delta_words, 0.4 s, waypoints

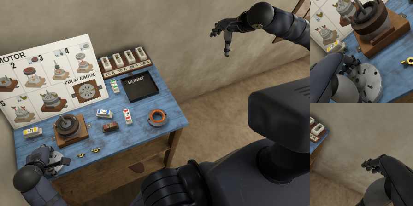R 279 572 649, 0 100 0, -32 0 95, 96, tips 15 -12 123, 21 106 124, 4 106 125, -13 107 122, -28 104 102. L -369 828 241, 0 100 0, 41 0 -91, 86, tips 15 3 125, 21 -99 126, 4 -97 126, -12 -93 122, -28 -94 107. Base. Camera 844, 3 84 54, 100 -3 0

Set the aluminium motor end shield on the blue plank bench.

R right 0 L right 2 up 47 away 4 tipaway 0 open 10t500508498i500493498m500490499r500488499l500489495 B500500500
